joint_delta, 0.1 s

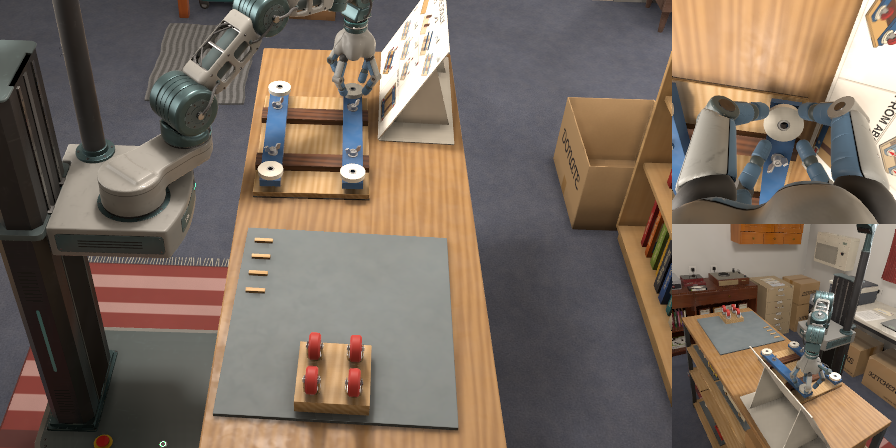R joints -51 8 48 58 1 75 78, 537 467 80, 0 -1 -100, 81 -59 0, 59, tips 0 -39 157, 38 0 157, 0 39 157, -39 0 157. Torso joints 588. Base. Camera 496 -1451 1308, 0 75 -67, 100 2 2

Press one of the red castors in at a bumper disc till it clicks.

R510506447542500513464496t500502500i495500499m500496499r504500499 B500500500
